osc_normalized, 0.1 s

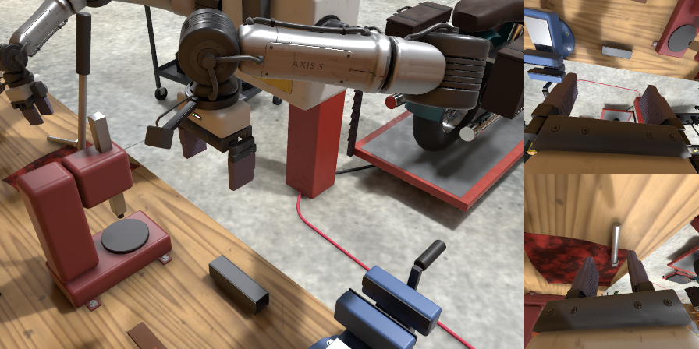R 491 -471 95, -14 19 -97, -81 -59 0, 44. L 509 343 374, 0 0 -100, 0 -100 0, 94. Base. Camera 845 784 775, -55 -57 -61, -72 69 0

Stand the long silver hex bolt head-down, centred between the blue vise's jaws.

[-0.009, -0.022, -0.027, -0.005, -0.002, -0.075, 0.05, 0.000, 0.000, 0.000, 0.000, 0.000, 0.000, -1.00, 0.000, 0.000, 0.000]
